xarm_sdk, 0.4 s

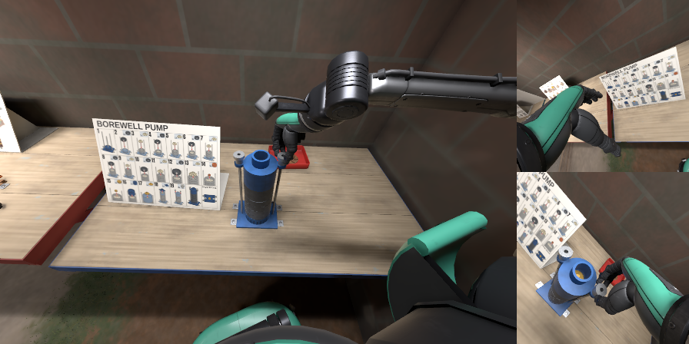R 410 -208 1032, -1 2 -100, 100 -8 -1, 19, tips 13 29 124, 24 62 126, 6 63 125, -10 43 56, -22 42 51. L 425 246 1210, 0 0 -100, -100 0 0, 96, tips 15 12 123, 21 -106 124, 4 -106 125, -13 -107 122, -28 -104 102. Base. Head -20 40. Camera 128 -30 1309, 64 -26 -72, -34 -94 4
right.set_servo_cartesian([410.5, -208.1, 1032.1, -179.2, -1.2, 85.7])
right.set_gripper_position(167)
right.move_thumb(13.1, 28.9, 124.1)
right.move_index(23.8, 62.0, 125.6)
right.move_middle(5.9, 63.4, 125.1)
right.move_ring(-9.9, 42.5, 55.9)
right.move_little(-22.0, 42.1, 50.9)
left.set_servo_cartesian([425.3, 245.8, 1210.5, -179.8, 0.2, -89.9])
left.set_gripper_position(850)
left.move_thumb(15.1, 12.0, 123.1)
left.move_index(21.1, -105.7, 124.2)
left.move_middle(4.0, -106.2, 125.3)
left.move_ring(-12.5, -106.9, 121.5)
left.move_little(-28.1, -104.4, 102.2)
base.move(0.0, 0.0, 0.0)
head.move(-20.0, 40.1)

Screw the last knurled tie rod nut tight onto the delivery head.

right.set_servo_cartesian([410.6, -209.1, 1030.7, -179.7, 0.2, 32.2])
right.set_gripper_position(33)
right.move_thumb(20.4, 56.3, 114.2)
right.move_index(21.4, 48.6, 121.0)
right.move_middle(6.1, 50.5, 119.7)
right.move_ring(-9.8, 42.6, 55.7)
right.move_little(-21.7, 42.1, 50.9)
left.set_servo_cartesian([425.6, 246.9, 1210.1, -179.8, 0.1, -89.9])
base.move(-0.1, 0.0, 0.0)
